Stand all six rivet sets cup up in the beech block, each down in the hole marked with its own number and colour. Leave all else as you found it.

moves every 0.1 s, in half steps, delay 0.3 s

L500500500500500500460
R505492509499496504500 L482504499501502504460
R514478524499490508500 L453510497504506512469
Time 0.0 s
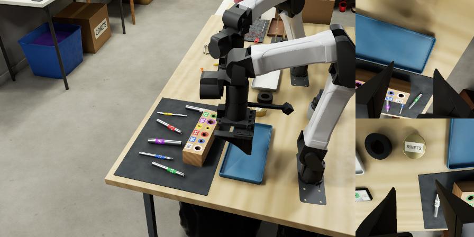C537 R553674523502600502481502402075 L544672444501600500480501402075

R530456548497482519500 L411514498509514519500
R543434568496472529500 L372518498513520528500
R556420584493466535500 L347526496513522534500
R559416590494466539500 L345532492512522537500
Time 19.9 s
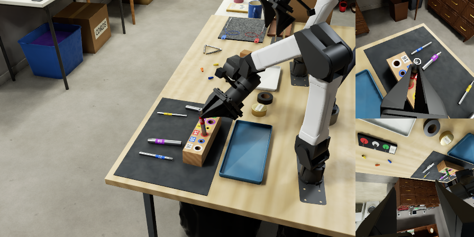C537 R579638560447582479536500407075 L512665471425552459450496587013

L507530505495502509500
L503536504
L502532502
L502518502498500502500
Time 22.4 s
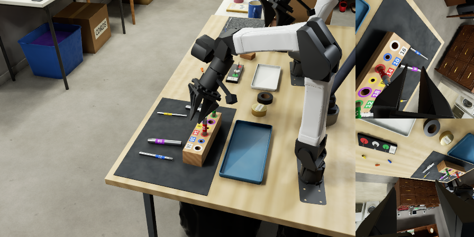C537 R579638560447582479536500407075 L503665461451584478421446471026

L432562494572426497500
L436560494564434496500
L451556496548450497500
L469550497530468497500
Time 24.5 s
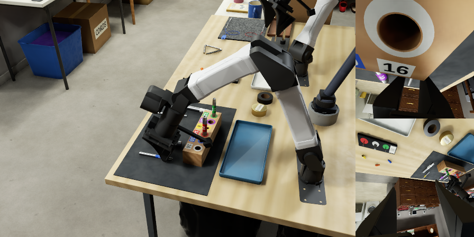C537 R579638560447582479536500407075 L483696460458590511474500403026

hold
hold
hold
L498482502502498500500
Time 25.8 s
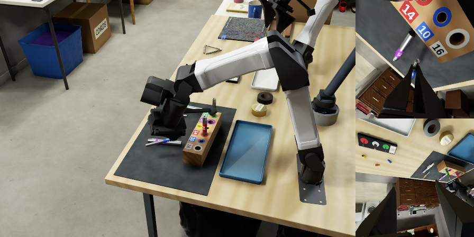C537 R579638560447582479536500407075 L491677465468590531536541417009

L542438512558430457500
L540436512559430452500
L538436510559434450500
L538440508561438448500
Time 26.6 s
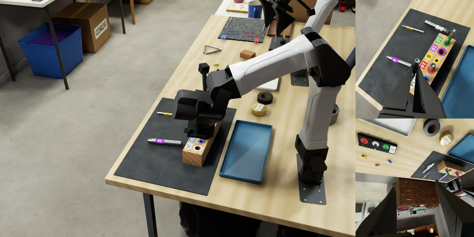C537 R579638560447582479536500407075 L507656469475568568597517519009

L502510502
hold
L498492500505498503500
hold
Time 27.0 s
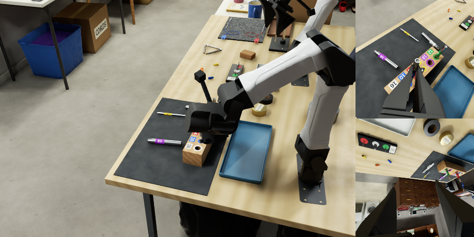C537 R579638560447582479536500407075 L510659469475562575594499533009

hold
hold
L498504502502502502500
L496516503502504502500
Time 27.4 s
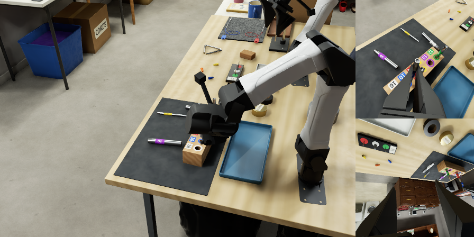C537 R579638560447582479536500407075 L510659469474561575594499534009

L496524499504504499500
L498522498
L502520502500502498500
L502518502497500496500
L501512506499500496500
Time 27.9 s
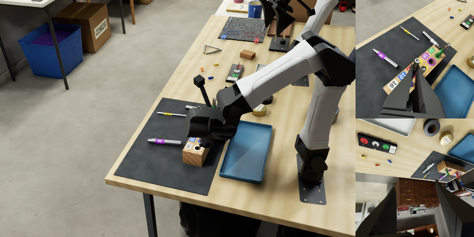C537 R579638560447582479536500407075 L509663469476561575595498532009

L504510512502502498500
L506512499510502500500
L510512484521500505500
L511512480527500506500
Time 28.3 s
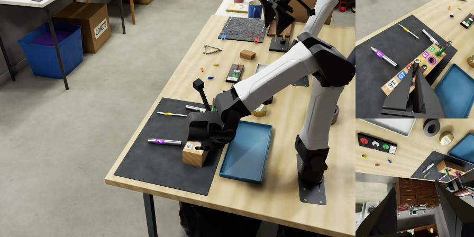C537 R579638560447582479536500407075 L510664470477561576595497531009

L509514480525500506500
L506526485517500503500
L503534491509500503500
L501538496504498499500
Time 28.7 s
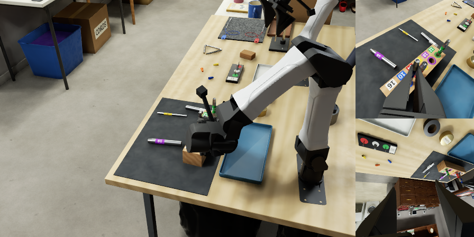C537 R579638560447582479536500407075 L511666467475550583595498530009

L502536498
L502524498
hold
L502510500500500498500
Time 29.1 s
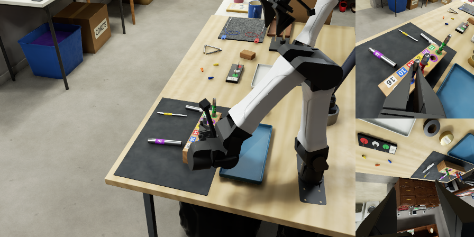C537 R579638560447582479536500407075 L511673465474545585595498530009

hold
L501510496500498498510
L501510496500498498508
hold
hold
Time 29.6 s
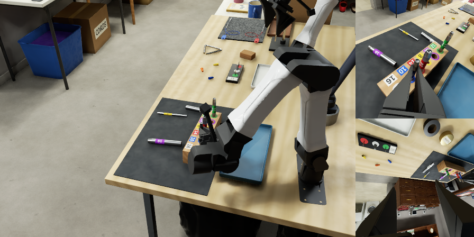C537 R579638560447582479536500407075 L511674465473544586595498530011

L500504498498500498500
L502484490494504503500
L504456485490510512500
L505430507475528532500
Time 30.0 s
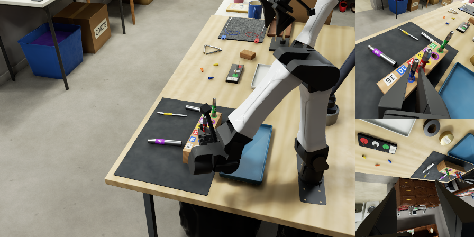C537 R579638560447582479536500407075 L511674465474544586595498530017

L506424540459546551500
L506442566449560561500
L507470584445566559515
L507498598442568558500
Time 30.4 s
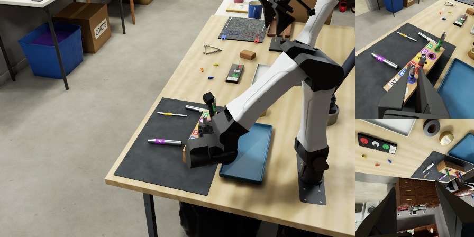C537 R579638560447582479536500407075 L512663468479553582597520512017

L504514603442568556500
L503528607442568556500
L501536609442570558500
L506538600444568557500
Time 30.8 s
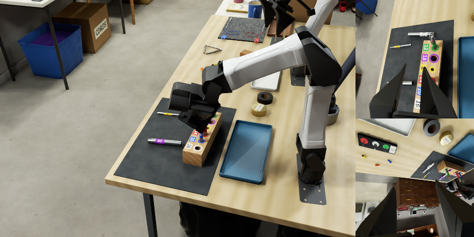C537 R579638560447582479536500407075 L513661486487575564575550456032

L508540592444570557500
L517550580446572555500
L525562569445570551500
L528572552448564545500
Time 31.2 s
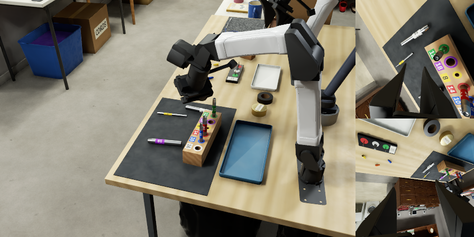C537 R579638560447582479536500407075 L514668506478590539522543413032

L526572536457552535500
L520564521471536523500
L512552510483520511500
L505532503491508505500
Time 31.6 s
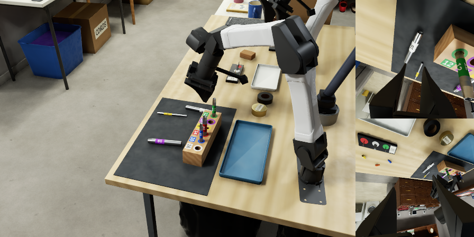C537 R579638560447582479536500407075 L518681517463591520472510404032

hold
L500508498
hold
hold
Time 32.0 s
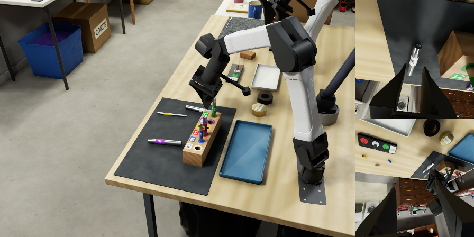C537 R579638560447582479536500407075 L520687518459590516464501407032

L502526502
L505544503500500498500
L502552502
L500542502
L503528504
hold
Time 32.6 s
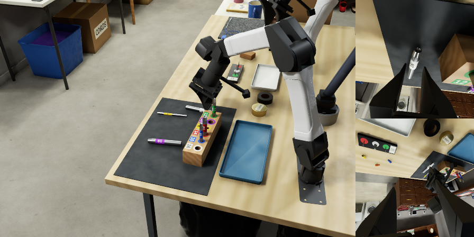C537 R579638560447582479536500407075 L520692518460590516464501407032

L500512500500500500468
hold
hold
hold
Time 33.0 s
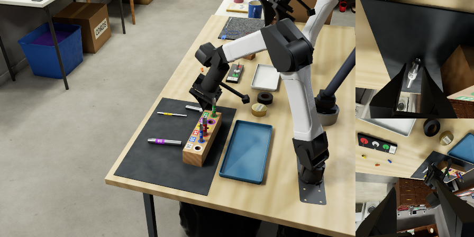C537 R579638560447582479536500407075 L520695519460590516464501407032

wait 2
L498490500502500502500
L493460505508494501500
L485420506523476494500
L473382506540456486500
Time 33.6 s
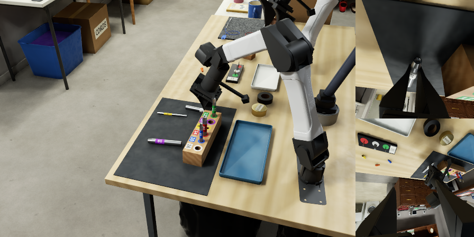C537 R579638560447582479536500407075 L519695519459590517465502407015

L458370490553438478500
L455384471556430471500
L460408441555426465500
L467424420554426459500
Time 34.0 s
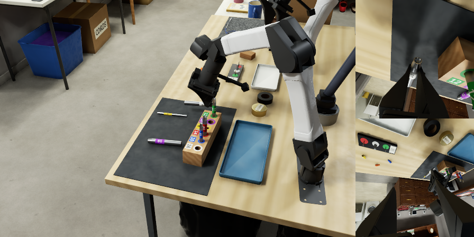C537 R579638560447582479536500407075 L517680517466591524492523403015

L471434407554428459500
L472436401554426459500
L472438399557428461500
L472438399559428462500
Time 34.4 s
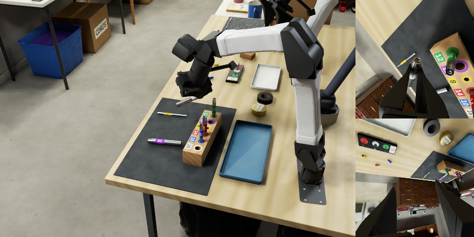C537 R579638560447582479536500407075 L510667501475588540549547427015

L479442402559428462500
L486446409559432460500
L497454415560436458500
L504466422560440458500
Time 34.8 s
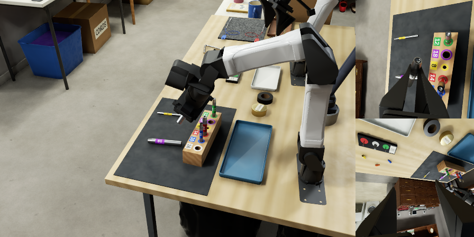C537 R579638560447582479536500407075 L505659480474578557588544481015

L510484438555450463500
L509498452546462473500
L506506471532476485500
L502508486519488495500
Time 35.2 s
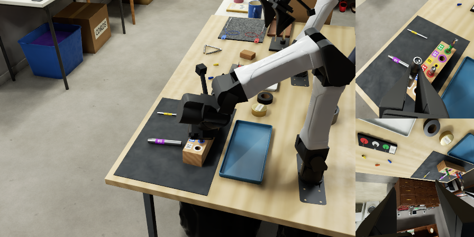C537 R579638560447582479536500407075 L505656464468563571594512532015

L499498496
hold
hold
L498486502507500505500
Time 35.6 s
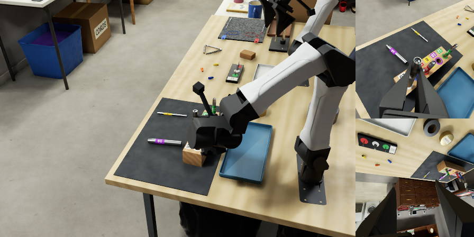C537 R579638560447582479536500407075 L506660460466557575590498543015

hold
hold
hold
L496492503505502507500
L496502503505504507500
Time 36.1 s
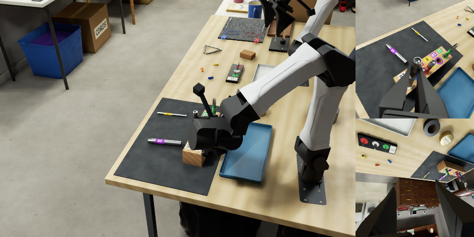C537 R579638560447582479536500407075 L507660460466557575590497543015

L496508503505506507500
L499510504
L498508500503502504500
L500506502502502500500
